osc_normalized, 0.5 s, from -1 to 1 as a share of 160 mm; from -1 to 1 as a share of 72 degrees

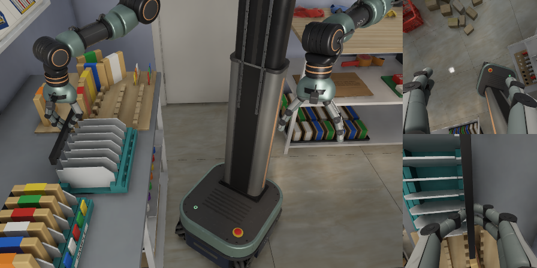R 510 -334 148, 8 -10 -99, 61 -78 12, 8, tips 0 -13 145, 12 12 146, -12 12 146. L 204 309 221, 16 16 -98, 21 -97 -12, 126, tips 0 75 145, 12 -74 147, -12 -74 147. Base. Camera 881 442 741, -62 -44 -65, -58 82 0

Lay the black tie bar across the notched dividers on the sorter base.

[0.010, 0.060, -0.059, 0.000, 0.000, 0.000, 1.00, 0.000, 0.000, 0.000, 0.000, 0.000, 0.000, 0.000, 0.000, 0.000, 0.000, 0.000, 0.000, 0.000, 0.000, 0.000, -1.00, 0.000, 0.000, 0.000, 0.000, 0.000, 0.000, 0.000, 0.000, 0.000, 0.000, 0.000, 0.000]
